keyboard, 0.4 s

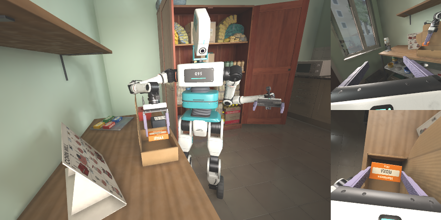R -65 370 755, 6 95 -30, -99 1 -15, 109. L 604 304 862, -58 7 -81, -81 3 59, 128. Base. Camera 1296, -2 30 95, 100 6 0

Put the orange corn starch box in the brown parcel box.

R> d2 f64 s12 k1 q2 x2
